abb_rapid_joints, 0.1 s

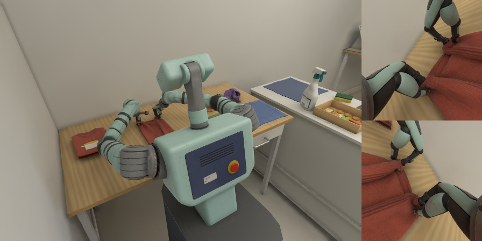R joints 83 38 -57 74 75 -71 49, 692 -72 796, 1 0 -100, 91 41 1, 2, tips 12 28 105, 18 43 106, 3 43 107. L joints 77 29 -42 72 66 -82 51, 695 58 796, 0 0 -100, -94 34 0, 2, tips 12 -28 105, 18 -42 105, 3 -43 106. Torso joints 129. Base. Camera -405 335 1523, 74 -39 -55, -48 -87 -4
T_ROB_R: MoveAbsJ [83.4,38.3,-56.9,74.0,75.2,-70.8,49.0], vmax, fine, tool0;
T_ROB_R: g_MoveTo 2.0;
T_ROB_R: Set_thumb [12.3,28.4,105.4];
T_ROB_R: Set_index [18.2,43.2,105.8];
T_ROB_R: Set_middle [2.9,42.7,107.0];
T_ROB_L: MoveAbsJ [77.4,29.1,-41.6,71.8,65.8,-82.4,50.9], vmax, fine, tool0;
T_ROB_L: g_MoveTo 2.1;
T_ROB_L: Set_thumb [12.1,-28.1,105.1];
T_ROB_L: Set_index [18.5,-42.2,105.4];
T_ROB_L: Set_middle [3.1,-43.5,106.2];
Set_torso [128.8];
Set_base [0.0,0.0,0.0];

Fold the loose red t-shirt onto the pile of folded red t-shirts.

T_ROB_R: MoveAbsJ [83.2,38.2,-57.0,73.9,75.0,-70.5,48.8], vmax, fine, tool0;
T_ROB_R: g_MoveTo 0.0;
T_ROB_R: Set_thumb [16.3,58.4,92.5];
T_ROB_R: Set_index [16.2,24.2,96.8];
T_ROB_R: Set_middle [3.9,31.7,100.0];
T_ROB_L: MoveAbsJ [77.2,29.0,-41.7,71.6,65.5,-82.1,50.7], vmax, fine, tool0;
T_ROB_L: g_MoveTo 0.0;
T_ROB_L: Set_thumb [13.1,-37.1,102.0];
T_ROB_L: Set_index [17.9,-38.8,104.2];
T_ROB_L: Set_middle [3.1,-40.5,104.2];
Set_base [0.1,0.1,0.0];
